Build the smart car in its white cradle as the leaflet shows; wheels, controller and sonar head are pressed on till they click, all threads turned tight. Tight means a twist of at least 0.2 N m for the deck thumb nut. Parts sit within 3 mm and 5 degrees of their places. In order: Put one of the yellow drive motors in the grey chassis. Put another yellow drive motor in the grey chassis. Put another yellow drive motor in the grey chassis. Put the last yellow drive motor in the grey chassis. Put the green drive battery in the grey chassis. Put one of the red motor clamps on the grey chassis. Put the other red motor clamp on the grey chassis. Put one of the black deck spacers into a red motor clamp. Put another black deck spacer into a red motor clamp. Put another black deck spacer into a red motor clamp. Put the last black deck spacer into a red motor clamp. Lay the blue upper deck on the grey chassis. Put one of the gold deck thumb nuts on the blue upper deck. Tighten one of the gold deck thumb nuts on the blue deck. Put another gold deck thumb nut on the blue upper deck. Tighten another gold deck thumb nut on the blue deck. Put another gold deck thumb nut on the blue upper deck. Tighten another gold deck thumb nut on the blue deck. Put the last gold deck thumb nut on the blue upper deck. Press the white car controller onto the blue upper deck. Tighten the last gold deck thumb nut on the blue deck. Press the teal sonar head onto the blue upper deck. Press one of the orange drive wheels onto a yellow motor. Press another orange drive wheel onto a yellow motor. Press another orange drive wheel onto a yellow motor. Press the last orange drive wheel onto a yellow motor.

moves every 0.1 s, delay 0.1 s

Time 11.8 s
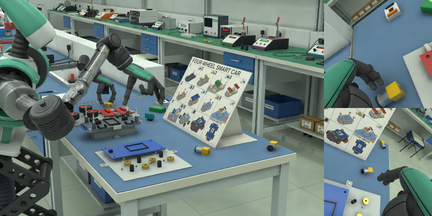C516 R481592613500600500598500517096t515488623i524605624m506606625r490540566l478539559e423583541 L431636782499600500420499440038t515480624i524427626m506427625r490460566l479461560e327596770

L500506500t500497500i500506500m500505500
L500502500t500497500i500506500m500505500
Lt500496500i500506500m500505500
L500500500i500506500m500505500
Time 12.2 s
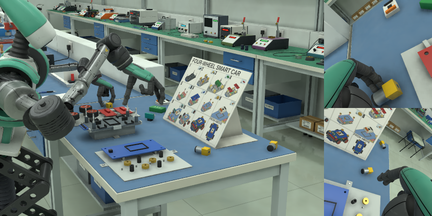C516 R481592613500600500598500517096t515488623i524605624m506606625r490540566l478539559e423583541 L431639782499600500420499439027t516477624i524435626m506434625r490460566l479461560e326597770

Lt499496500i500506500m500505500
Lt499496500i500502500m500505500
Lt500501500m500505500
Lt501496499i499504499m500502499l500500499
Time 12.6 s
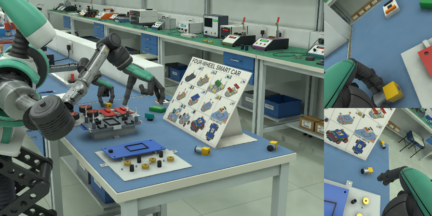C516 R481592613500600500598500517096t515488623i524605624m506606625r490540566l478539559e423583541 L431639782499600500420499439021t515475625i524439626m507439626r490460566l479461560e326597770

L500499500t501489498i499507498m499503498r500500498l500500498
L500494500t501483496i499508497m499505497r500500497l501500497
L500487499500501500500i499508497r500500497
L500478496500504500500t502484496i498509497m500507497r500500497l501500497e499498501
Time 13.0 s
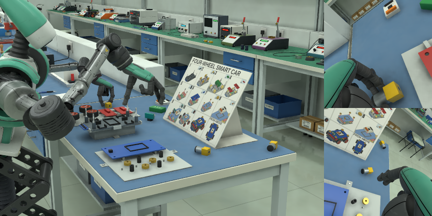C516 R481592613500600500598500517096t515488623i524605624m506606625r490540566l478539559e423583541 L431638782499600500420499440019t515474624i524440626m506439625r490460564l479461557e326597770

L499472491500508500500r500500497e498499500
L500474481500517499500r500500497l500500498e496501498
L500479472501525499500r500500497l500500498e494504496
L500486465501532499500e495504496
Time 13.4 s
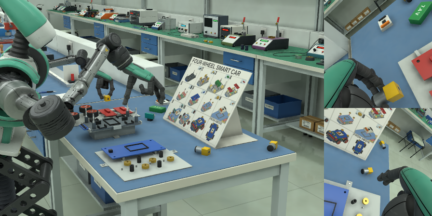C516 R481592613500600500598500517096t515488623i524605624m506606625r490540566l478539559e423583541 L432628776500600500411500453019t515474624i523441626m506440625r490460560l479461555e326596770

L501487462500535498500r500499497l500499498e497503497
L501490461500537498500e500503499
L502489461500537498500e503501502
L501489461500537498500t501484496r500499499l500499499e509497505
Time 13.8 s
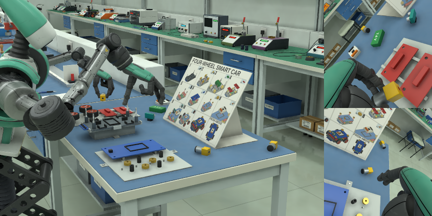C516 R481592613500600500598500517096t515488623i524605624m506606625r490540566l478539559e423583541 L432624763502600501400502494019t515474624i523441626m506440625r490460558l479460552e325598769

L501489460499537499500
L501490460499537499500
L502489460498536499500r499499499l500499499
L502490461498536499500
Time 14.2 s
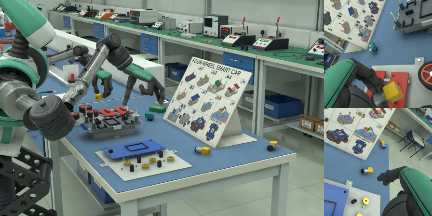C516 R481592613500600500598500517096t515488623i524605624m506606625r490540566l478539559e423583541 L432619745504600499413504549019t515474624i523441626m506440625r490459557l478459551e329596771

L502489461498537499500
L502489460498537499500
L501489460498537499500
L501490461498537500500
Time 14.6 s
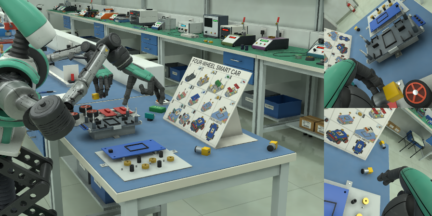C516 R481592613500600500598500517096t515488623i524605624m506606625r490540566l478539559e423583541 L432615729504600495447506585019t514474624i523441626m506440625r490458556l478458551e341589777

L501490461498536500500
L502489461498536500500
L502489460498536500500e552458498
L502490460498537501500e556462492
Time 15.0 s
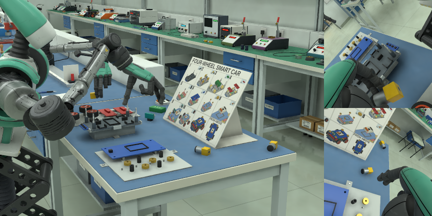C516 R481592613500600500598500517096t515488623i524605624m506606625r490540566l478539559e423583541 L433610713501600492495508600019t514474624i523441626m506440625r490458556l478458551e358573780

L501490460498537501500
L502489461498536501500
L501489461498536501500
L501489460498536501500
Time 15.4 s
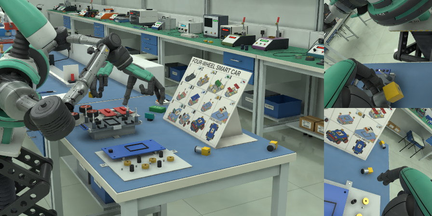C516 R481592613500600500598500517096t515488623i524605624m506606625r490540566l478539559e423584541 L433606697494599491544511589019t514474624i523441626m506440625r490458556l478458551e381559774

L501490461498536501500
L502493463498533501500
L501498468499529501500
L501509478499521500500
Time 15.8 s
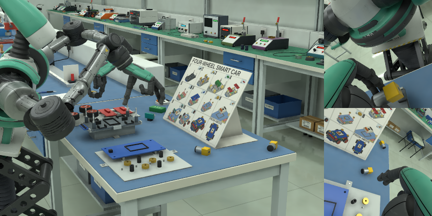C516 R481592613500600500598500517096t515488623i524605624m506606625r490540566l478539559e423584541 L433603682489599492580514558019t514474624i523441626m506440625r490458556l478458551e402551759

L500519487500512500500
L500528495500505500500
L500529499
L500524500
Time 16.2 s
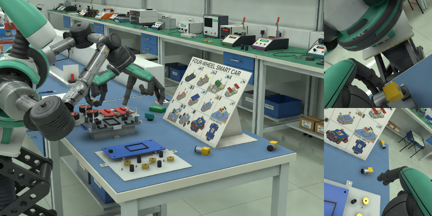C516 R481592613500600500598500517096t515488623i524605624m506606625r490540566l478539559e423584541 L433611677487599494589514544019t514474624i523441626m506440625r490458556l478458551e412552751

L500515500
L500507500
hold
hold
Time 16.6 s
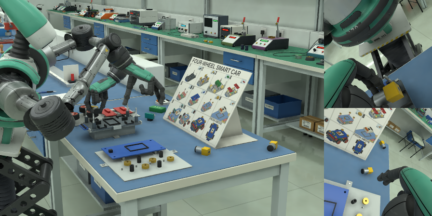C516 R481592613500600500598500517096t515488623i524605624m506606625r490540566l478539559e423584541 L433617677487599494589514544019t514474624i523441626m506440625r490458556l478458551e413555751

Lt503484496m500506498r500499500
hold
L499501500500499500500
L499505499501498500500
L499509498502497500500
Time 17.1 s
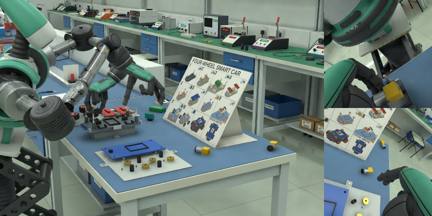C516 R481592613500600500598500517096t515488623i524605624m506606625r490540566l478539559e423584541 L433617677487599494588514545019t515474624i523441626m507440625r490457556l478458551e413555751

L499512497502496499500
L499512498502497499500e502508500
L500510500
L501507500
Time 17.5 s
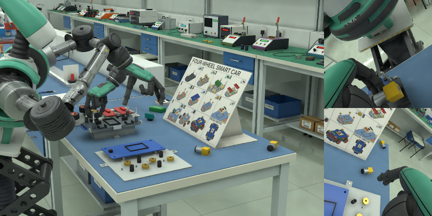C516 R481592613500600500598500517096t515488623i524605624m506606625r490540566l478539559e423584541 L433622676488599496586512549019t515474624i523441626m507440625r490457556l478458551e413557751

L502504500
L502503500e501505501
L501503500500500499500e500505502
L500502499501500497500e500501500
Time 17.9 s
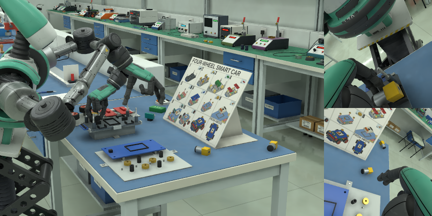C516 R481592613500600500598500517096t515488623i524605624m506606625r490540566l478539559e423584541 L433624676488599497586512549019t515474624i523441626m507440625r490457556l478458551e414559751

R500500500 L498502499503500495500e498496501
L498503498504500493500
L498504498504500493500
L498502499503500495500
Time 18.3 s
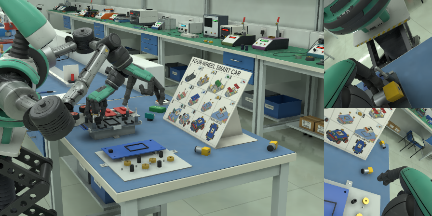C516 R481592613500600500598500517096t515488623i524605624m506606625r490540566l478539559e423584541 L433626676495600500587505549019t515474624i523441626m507440625r490457556l478458551e414558751

L498503500502500496500
L498503500
hold
L500500500
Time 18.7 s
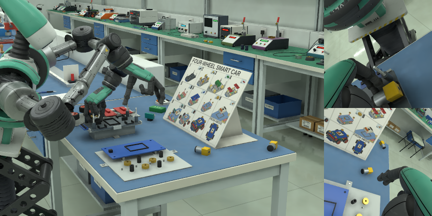C516 R481592613500600500598500517096t515488623i524605624m506606625r490540566l478539559e423584541 L433627676501600503587498549019t515474624i523441626m507440625r490457556l478458551e413557751

Lt501484496i499508498
hold
hold
hold
